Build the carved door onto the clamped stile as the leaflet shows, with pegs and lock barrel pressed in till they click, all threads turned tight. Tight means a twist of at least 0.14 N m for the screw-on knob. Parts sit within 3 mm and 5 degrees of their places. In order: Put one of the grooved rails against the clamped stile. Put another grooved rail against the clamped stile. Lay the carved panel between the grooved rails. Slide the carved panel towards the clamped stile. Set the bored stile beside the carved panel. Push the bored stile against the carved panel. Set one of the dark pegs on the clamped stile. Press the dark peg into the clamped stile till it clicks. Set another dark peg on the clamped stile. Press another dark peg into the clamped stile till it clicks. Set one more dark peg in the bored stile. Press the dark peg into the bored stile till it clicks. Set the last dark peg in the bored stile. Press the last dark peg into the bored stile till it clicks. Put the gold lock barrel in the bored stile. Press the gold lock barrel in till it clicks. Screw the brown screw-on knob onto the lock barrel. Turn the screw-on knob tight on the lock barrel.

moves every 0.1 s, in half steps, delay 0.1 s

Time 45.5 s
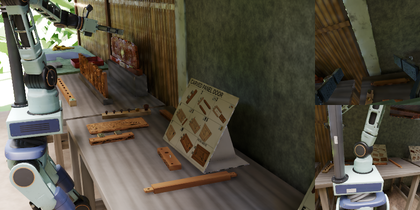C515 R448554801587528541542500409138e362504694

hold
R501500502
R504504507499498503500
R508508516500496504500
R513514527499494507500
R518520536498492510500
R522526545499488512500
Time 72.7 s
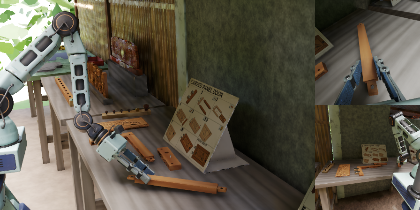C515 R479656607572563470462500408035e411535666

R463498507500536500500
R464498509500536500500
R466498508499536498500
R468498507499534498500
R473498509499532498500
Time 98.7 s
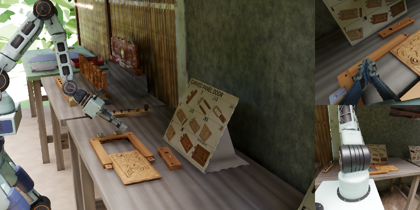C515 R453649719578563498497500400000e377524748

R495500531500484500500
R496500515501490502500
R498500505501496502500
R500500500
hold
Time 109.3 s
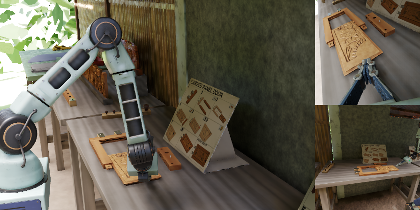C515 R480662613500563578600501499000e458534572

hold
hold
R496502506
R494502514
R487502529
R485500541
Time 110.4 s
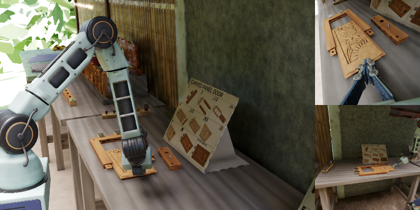C515 R474662629500563578600501499000e453533579

R481500552
R481500552
R480502550
R480502550e477502527
R480502550
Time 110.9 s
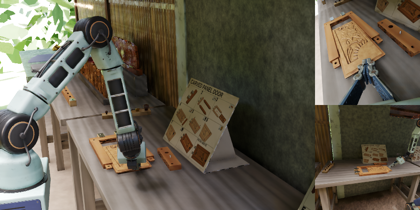C515 R469662645501563578600500499000e448533585

R479502553
R480502550500500500500
R482502545
R485502538
R488502530
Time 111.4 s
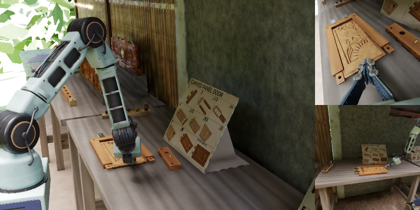C515 R464662657501563577600500499000e443533590

R490502525
R494502519
R494502514e487504515
Re487504515
R495502512
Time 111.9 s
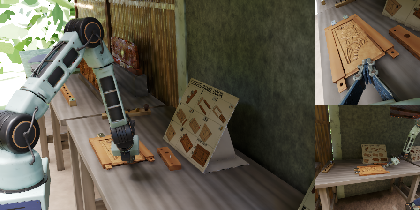C515 R463662659501564577600500498000e440534593

hold
hold
R495500509
R498496505
R500486500
R509474496502498499500
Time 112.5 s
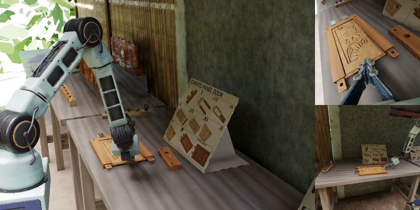C515 R463661659501564577600500499000e440533592

R528468493500496500500
R547470495501492502540
R571476494501488502540
R589482490500486500540
R597486493502484499540
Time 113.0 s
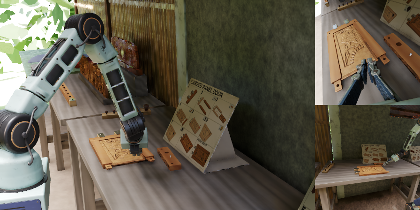C515 R478654657494563577600500507023e446531585

R598490499502482499540
R592494510500484500500e542548508
R580498518500486500500
R556500519502490499500
R537500513502494499500
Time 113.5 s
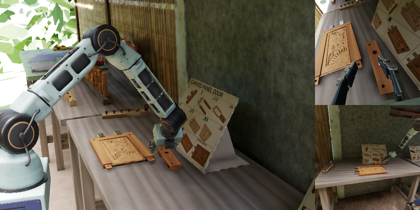C515 R499652658483564575598501521063e457543586

R519500506
hold
hold
hold
R498508505
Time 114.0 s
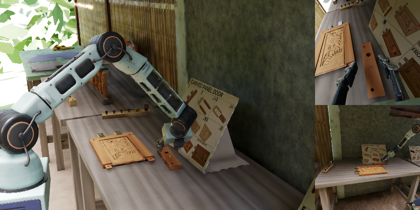C515 R502652659482563575597500523063e458545586

R499516512
R499528516
R498534519
R497534517
R497528513
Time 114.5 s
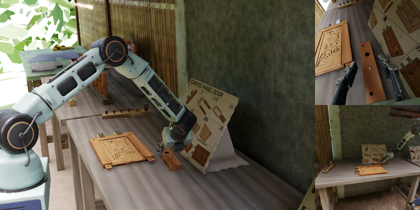C515 R502659663482563575597501523063e460551589

R497522508
R498514505
R499506503
hold
hold
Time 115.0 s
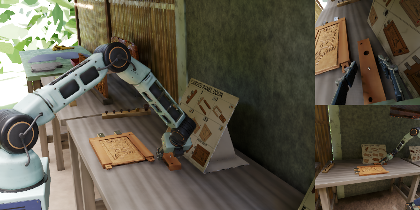C515 R502663664482563575597500523063e461553590

R500500500500500500470
hold
hold
hold
hold
hold
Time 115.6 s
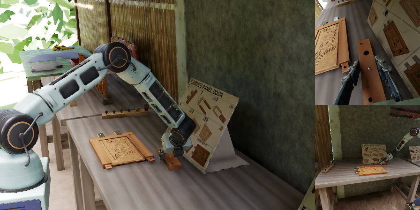C515 R502663664482563575597500523044e461553590

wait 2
R500494500
R500486500500502500500
R497478499500504500500
R495472498500508500500
R491472495500516500500
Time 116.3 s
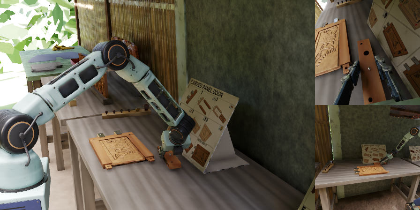C515 R501659664485563576598500519044e459549589

R486476494500522500500
R480482492500528500500
R478488491498534501500
R475490490498536501500
R475490490498536501500
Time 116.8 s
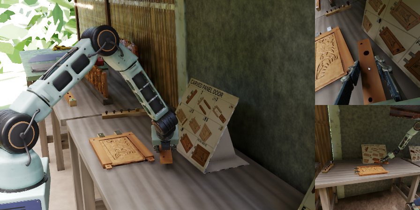C515 R497654663504563578600500494044e450536587

R477490489498536501500
R477490489500536500500
R479490488500534500500
R479490488497536499500e424478531
R477490489497536499500e408484541
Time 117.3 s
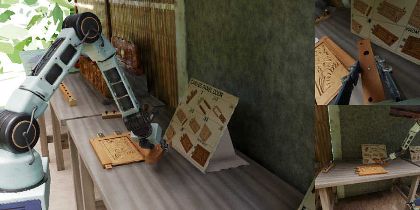C515 R490651660532564570591500459044e434528591

R477490489499536498500e402492541
R480494486500538500500e401498540
R480494486500538500500e398504537
R480496486499538498500e401508531
R479498484499538498500
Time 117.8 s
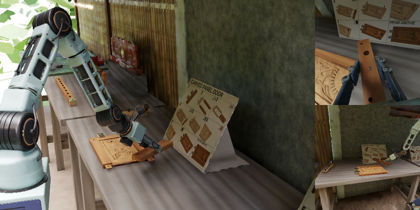C515 R484650657551564557574501433044e409527601

R479500484499536498500
R479500484499536498500
R479500484499538498500
R475502486501536497500
R468512485501530497500
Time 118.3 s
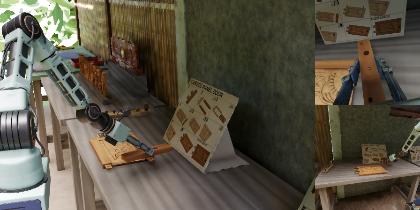C515 R477650651569564534544500410044e381534607

R464524482501524497500e395566514
R459536480502516499500e427554509
R458544478500508500500e462534505
R466540481e491516504
R479528488500502500500e502506504
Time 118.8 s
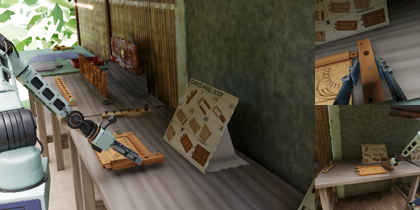C515 R467658647573563525532500405044e365546610

R490514494e502502504
Re501500502
hold
hold
R502502504500496500500
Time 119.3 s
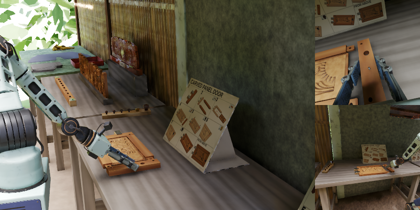C515 R465661646573563524532500405044e365546611

R503506510502492499500
R502508513502490499500e520500508
R500506513502492499500
R497502513
R496502511e482514500
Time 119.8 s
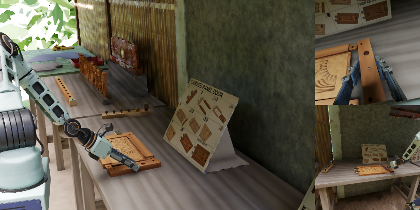C515 R466662648572562530537501407044e369546612

R496502511e478516500
R494502510e484512499
R494502505e490506498
R493502499e492502497
R492502497e496500497
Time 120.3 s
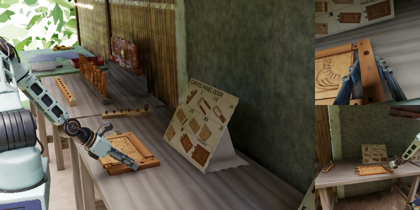C515 R465663650572562530537501407044e365548612

R492502497e504494498
Re504494500
R497502499
hold
hold
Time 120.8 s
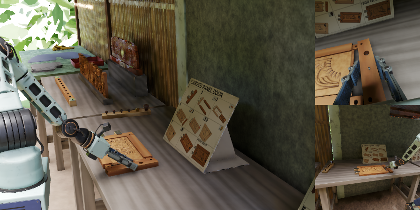C515 R464663650573562530538501407044e365548611

Re509494500
Re521486501
Re530482501
hold
R498500501
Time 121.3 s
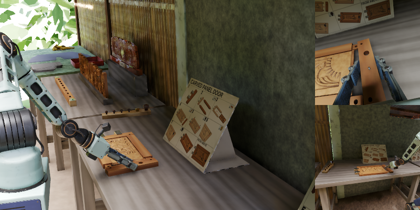C515 R463662650573562530538501407044e369545611

R498500501498502501500
R497500504500504500500
R496500506500504500500
R496500506500504500500e487510500
R497500508500504500500e491508500
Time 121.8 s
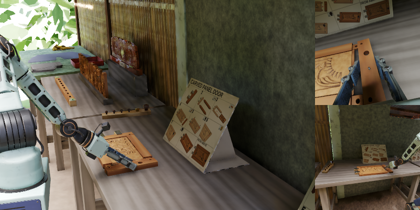C515 R463662650573562528535500406044e366547611

R500500513
R501502515
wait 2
R497500508
hold
R498500505503500501500e497502499
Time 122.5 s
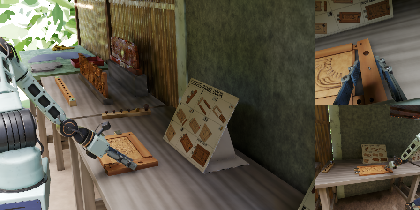C515 R463663651573562527535499406045e365548611

R501500502e500500500
R501500497503498501500e502498499
R503500496
R502500495
hold
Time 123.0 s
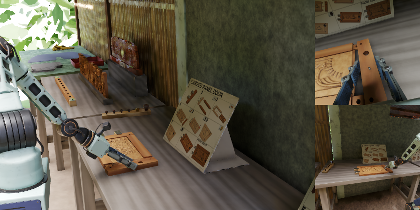C515 R464662651573562529536501407044e366547611

hold
hold
hold
Re517490503
Re530482503
hold
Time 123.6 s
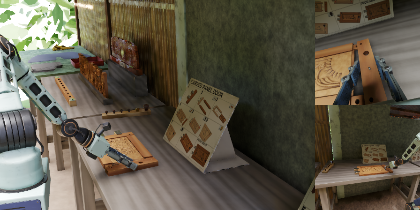C515 R464662650573562529536501407044e369545612

R503500501
Re498504501
R503500501e491508500
Re485512501
R501500502
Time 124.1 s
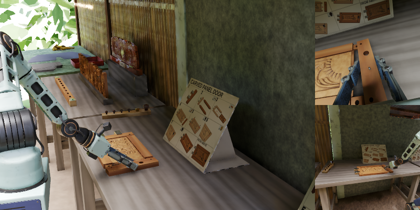C515 R464662651573562529536501407044e368546612

R500500504500502500500
R498500505500504500500
R496500506
R496500506e497502499
R498500505e504498500
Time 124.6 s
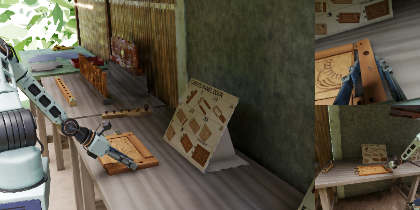C515 R464662651573563527534500406044e364549612

Re507496501
Re504498500
Re503500501
Re503500501
Re503500501
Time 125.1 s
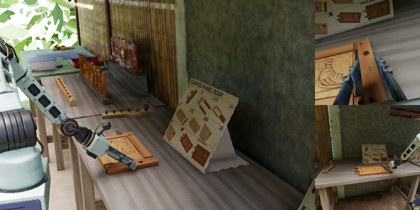C515 R464662652573563527534500406044e365548612

Re503500501
R500500500500500500510
R500500500500500500507
hold
hold
